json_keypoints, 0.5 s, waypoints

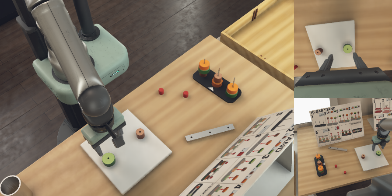R 449 -110 914, 0 1 -100, 0 -100 -1, 64. Camera 905 -278 1781, -48 33 -81, 65 76 -7
{"arm": {"points": [449.2, -111.1, 1033.8, 449.0, -68.0, 914.1, 449.2, -152.3, 913.5]}}

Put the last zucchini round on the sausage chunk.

{"arm": {"points": [451.5, -130.1, 992.6, 451.5, -88.1, 872.5, 451.7, -172.3, 872.6]}}
